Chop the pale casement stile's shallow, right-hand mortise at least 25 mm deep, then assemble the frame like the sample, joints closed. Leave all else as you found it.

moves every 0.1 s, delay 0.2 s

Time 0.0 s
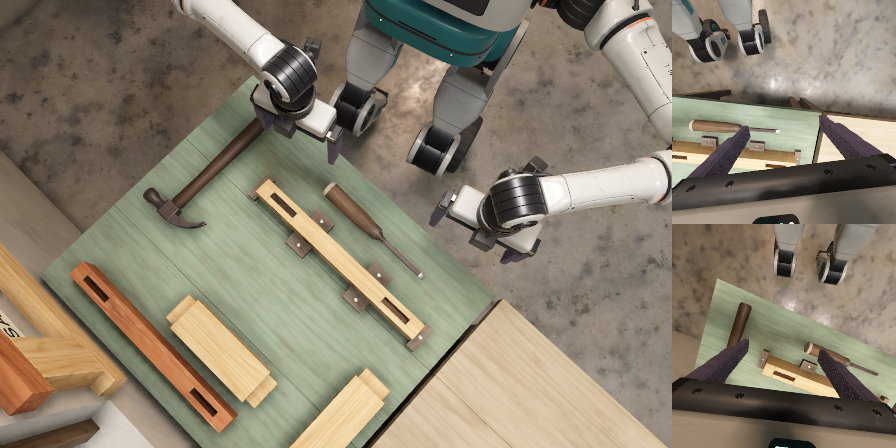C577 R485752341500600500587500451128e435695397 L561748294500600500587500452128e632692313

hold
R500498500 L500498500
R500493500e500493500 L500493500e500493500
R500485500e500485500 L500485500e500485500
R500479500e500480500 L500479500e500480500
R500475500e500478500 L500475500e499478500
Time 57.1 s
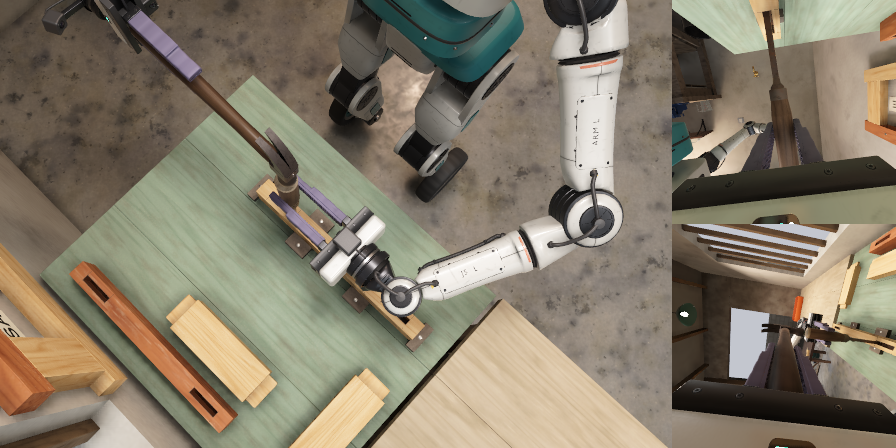C577 R451693341572507431494600504036e423688459 L478728313428506569431500428035e594707296

R502440497499501498500e495481501
R500434499497500498500e495482498
R500464501e497490497
R499491500499500498500e500500500
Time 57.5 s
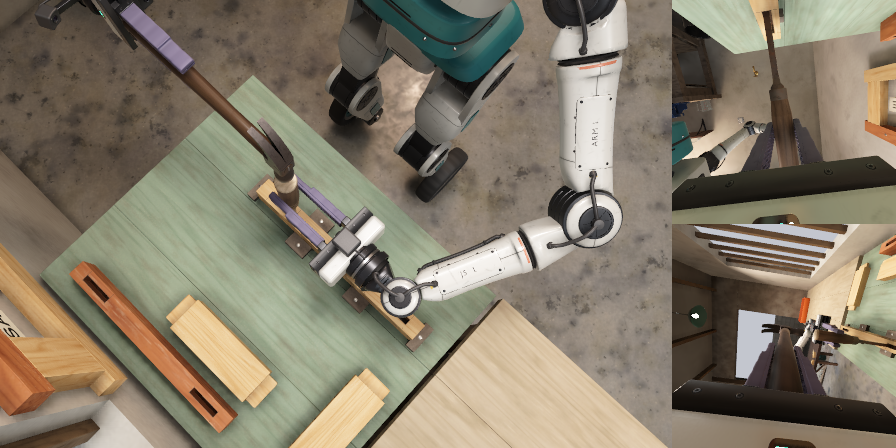C577 R451679340572499431500600499034e423688459 L478728313428506569431500428034e594707296

Re500502499
Re501505499 L500504501
hold
hold
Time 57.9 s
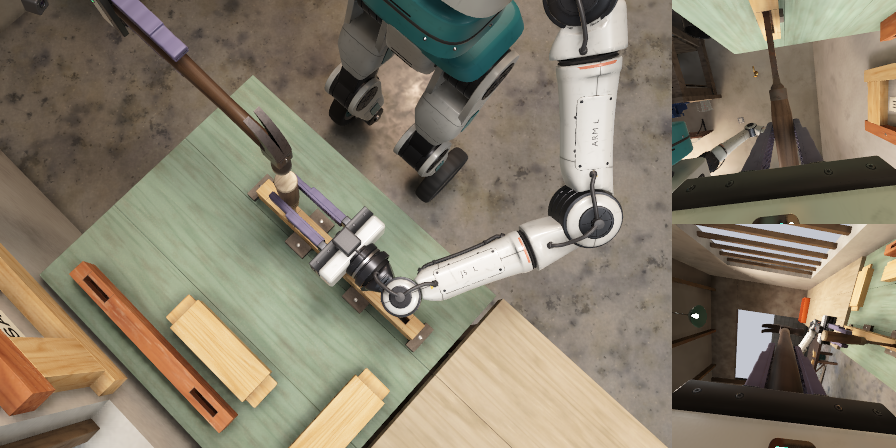C577 R451676341572501431499600501034e422685459 L478728313428506569431500428034e594707296

hold
R513461496484500484500 L500505500
R522434494475500474500
R514464498485500484500
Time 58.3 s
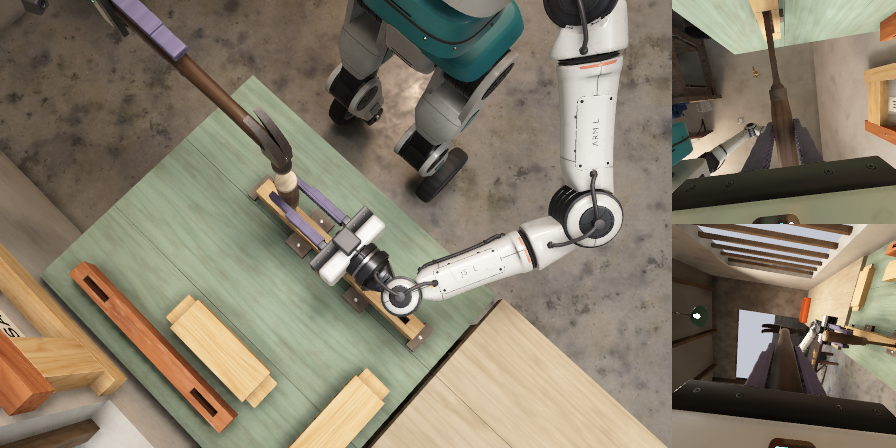C577 R451674340572498431502600498034e422685459 L478728313428507569431500428034e594707296

R499525501503500502500
R484596503520500521500
R478635506527500529500
R487577505515500514500
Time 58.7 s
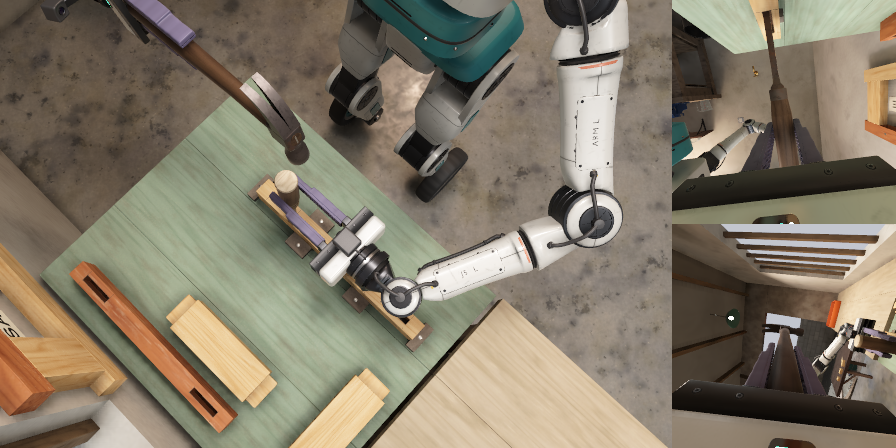C577 R454679340572493431504600495034e423690459 L478728313428506569431500428034e594707296

R501500500499500497500
R507466497496500495500 L500504500
R510446496493500492500
R513414496485500485500 L501505501
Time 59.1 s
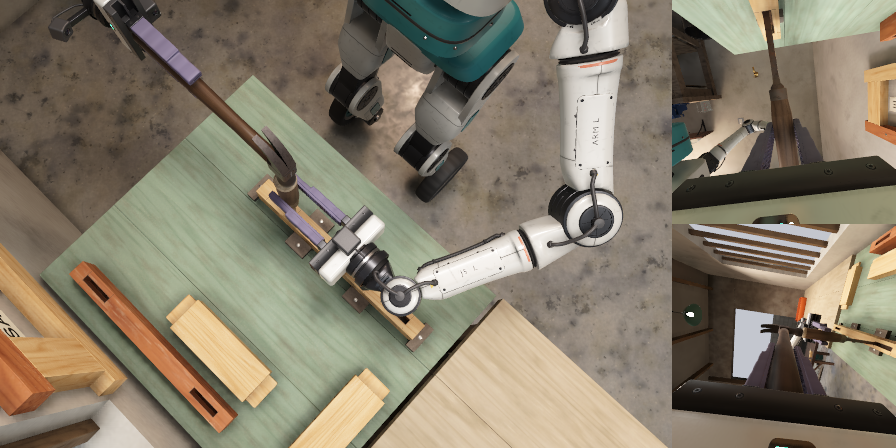C577 R452691341572499431501600500034e424692459 L478728313428506569431500428034e594707296

R514407497481500481500
R506451499489500489500 L500504500
R496518501503500502500 L500505500
R484597503519500519500e498488512
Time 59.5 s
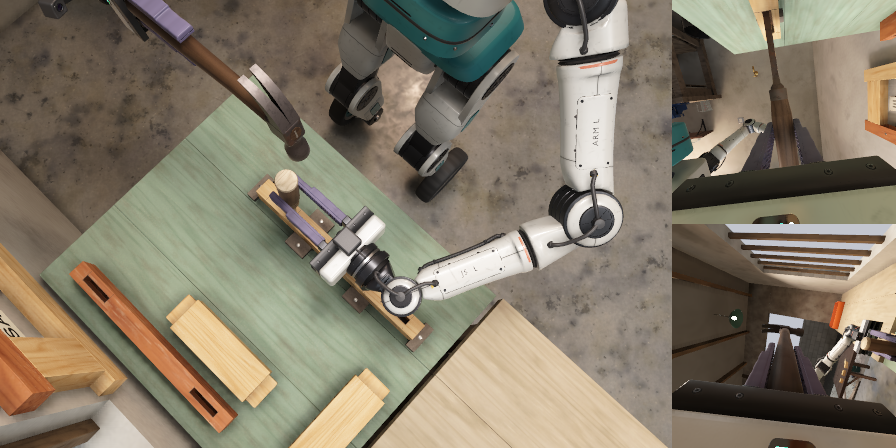C577 R457659339569473433519596481034e424693457 L479728313428506569431500428034e594707296

R478635506527500528500e497487507
R487578505515500515500e500498502
R500500501500500499500e501502502
R502456498498501497500e497489501
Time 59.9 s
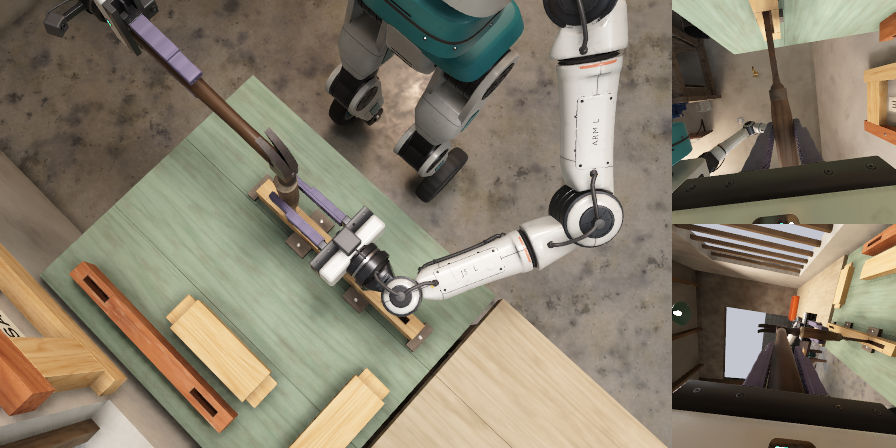C577 R451695341572507431494600504040e423689459 L479728313428506569431500428035e594707296

R500435498498500497500e494480498
R499446500497500498500e496485498
R500480501e499496499
R499495500498500498500e500501500 L500504500
